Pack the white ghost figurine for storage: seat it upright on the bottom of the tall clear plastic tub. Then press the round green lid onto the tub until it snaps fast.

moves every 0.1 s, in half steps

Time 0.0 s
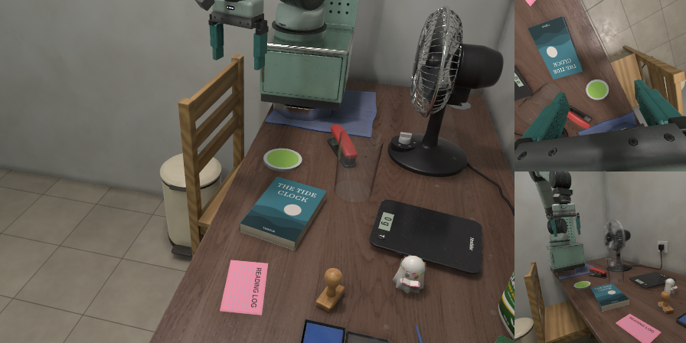C534 R491591481500600500415500553094e499496554

hold
R506504494
R518510485497498501500
R535518472495496501500
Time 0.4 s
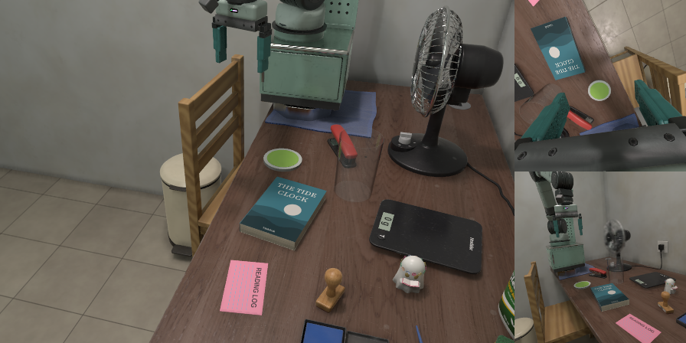C534 R494592479500600499415500552094e499497553

R552528456492496502500
R563536444491496504500
R571538440488494505500
R572540441488494505500
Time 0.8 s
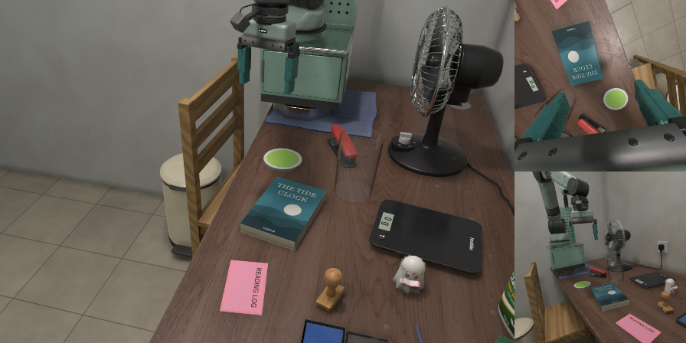C534 R506599469498600492413502549094e502500544

R572540441488494505500
R573540439488494505500
R573538439489494503500
R572538438489494503500
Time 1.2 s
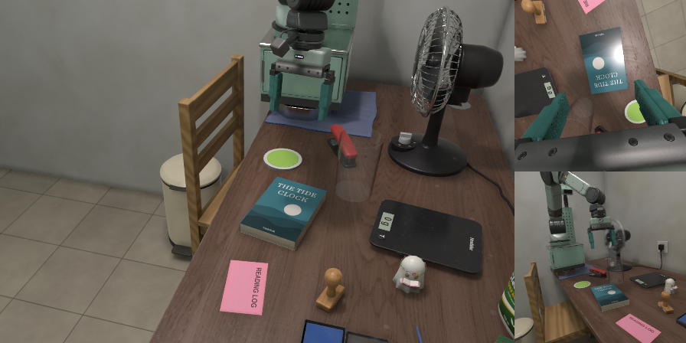C534 R524609454495598483410503544094e508506532

R572540438488494505500
R573542439488494505500
R571538442491496504500
R575540440492496502500
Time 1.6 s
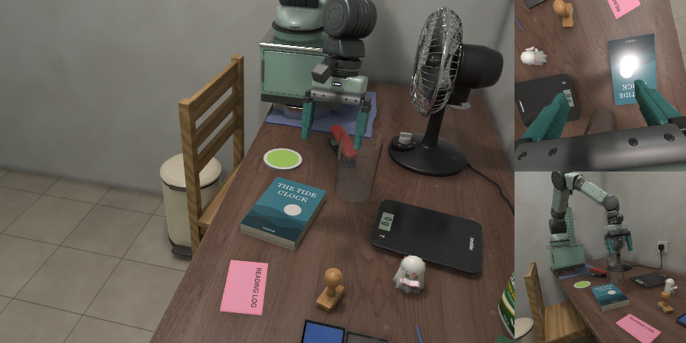C534 R540617440493597476409503541094e518515520

R573542439494496503500
R571542440492496505500
R569542439491496504500
R569544439489494503500
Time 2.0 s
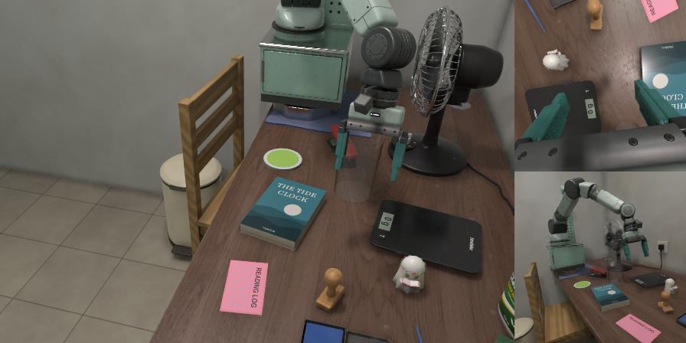C534 R554626429491595471408503538094e530528510

R569544439489494503500
R567546438490494506500
R564550438487494506500
R559552440484494507500
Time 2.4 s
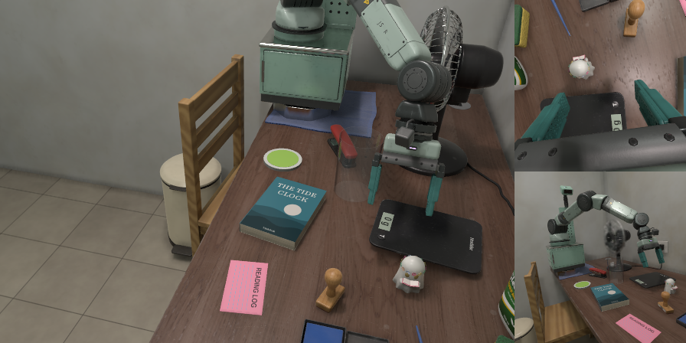C534 R570637414489592462406502533094e543545503

R551552442483492509486
R532544454486492508500
R516534470487494506500
R503520483491496504500
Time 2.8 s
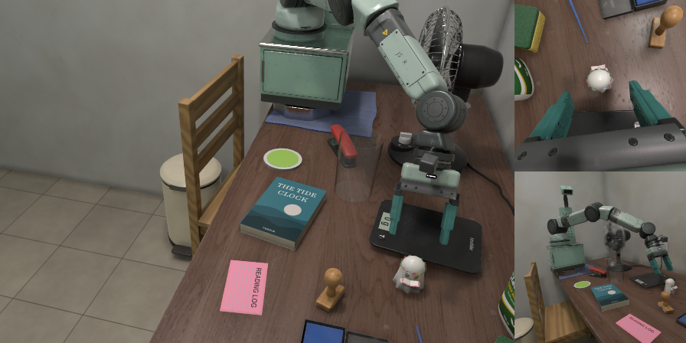C534 R576646405486587453404500528080e553560500

R501508494
hold
hold
hold
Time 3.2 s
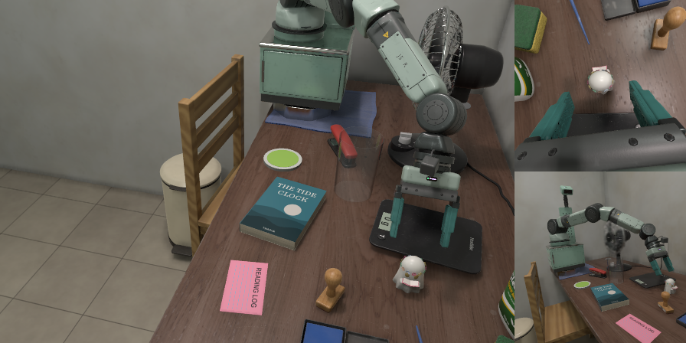C534 R576647405486587452404500528080e553561500

hold
R497514494499502502489
R495528485497504501472
R494538483497504501500
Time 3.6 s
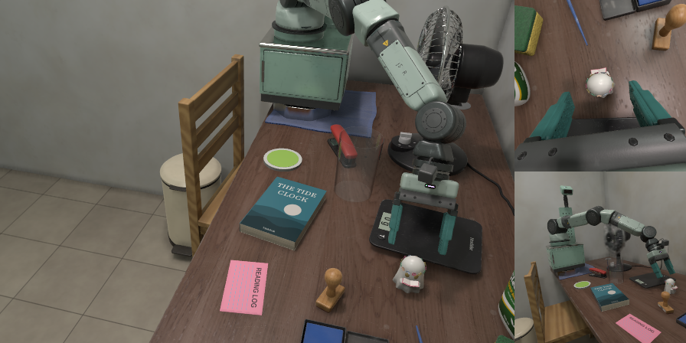C534 R576650403485586452404500529079e554566500

R495540481497504501500
R497536482
R498526485
R498514492
